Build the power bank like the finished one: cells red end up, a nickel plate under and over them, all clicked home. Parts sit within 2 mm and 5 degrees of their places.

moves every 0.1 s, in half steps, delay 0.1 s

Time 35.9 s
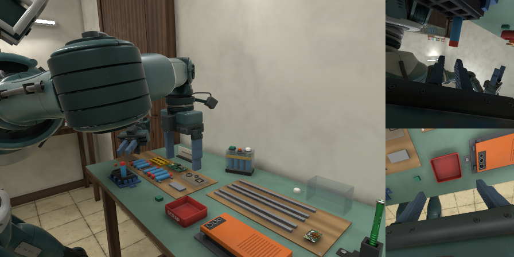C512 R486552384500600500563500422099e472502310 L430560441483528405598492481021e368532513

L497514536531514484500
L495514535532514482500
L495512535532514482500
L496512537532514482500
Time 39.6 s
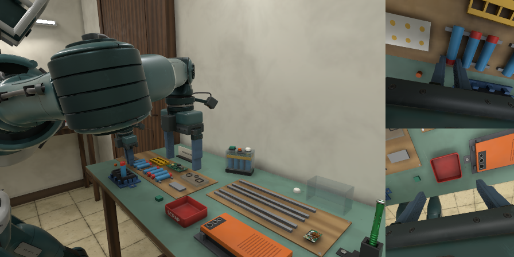C512 R486552384500600500563500422099e472502310 L426585477507600506563500422017e366508518

L500464500499498502500
L500460500488494506500
L501464498474490513500
L500466497469488516500
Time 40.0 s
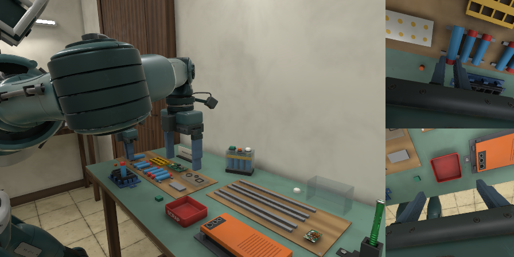C512 R486552384500600500563500422099e472502310 L425578477504600500565497424017e364505519

L499468494468486518500
L501468493468486518500e500500500
L500470490468486518500
L501472486469486516500
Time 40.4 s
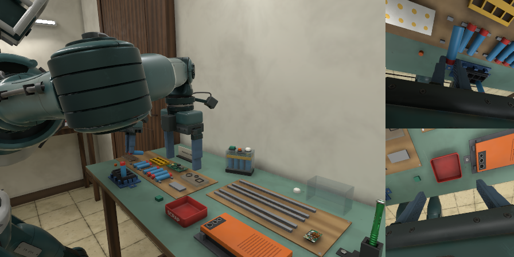C512 R486552384500600500563500422099e472502310 L426571475492597476573489433017e363506519

L501474483469486516500
L501474480468486518500
L502478476468486518500
L503480474469486516500
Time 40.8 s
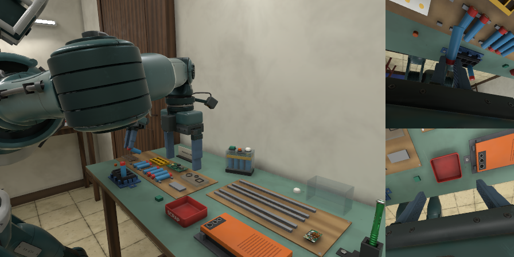C512 R486552384500600500563500422099e472502310 L426565471484587453581485444017e363508519

L503484471469486516500
L501488470468486518500
L502490468468488518500
L504494467468486518500
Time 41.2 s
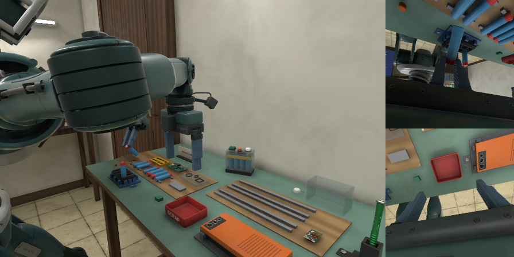C512 R486552384500600500563500422099e472502310 L426562465479571432588484456017e365513518

L504496467469486516500e507526495
L501498467469486516500
L501498467469486516500
L502500466468486518500
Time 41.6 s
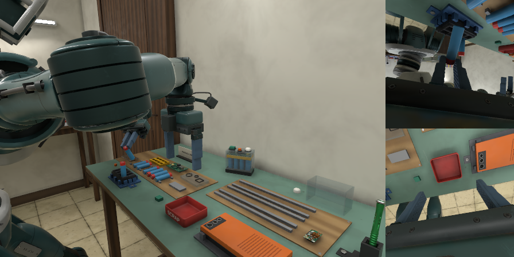C512 R486552384500600500563500422099e472502310 L427561458479550416594487469017e366520517

L504500467468486518500
L504500467468486518500
L502500466469486516500
L502500466469486516500
